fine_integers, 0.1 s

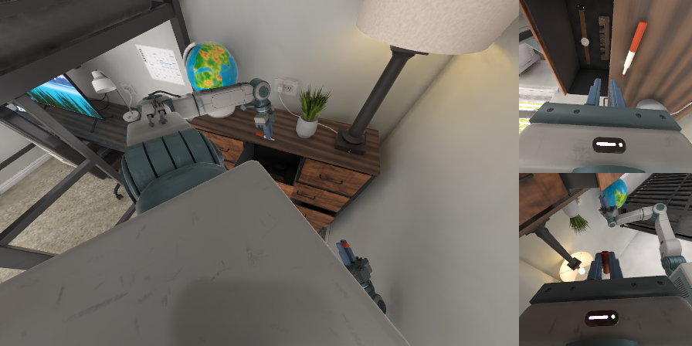R 413 21 991, 12 91 41, -99 5 16, 12. L 461 550 1076, 10 -25 -96, 83 55 -6, 17. Camera 91 63 1640, 31 48 -82, 84 -54 0
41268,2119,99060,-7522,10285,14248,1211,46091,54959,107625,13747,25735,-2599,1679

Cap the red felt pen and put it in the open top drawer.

41297,2140,99041,-7523,10290,14249,47,47208,57424,106690,14880,26543,-1291,3600
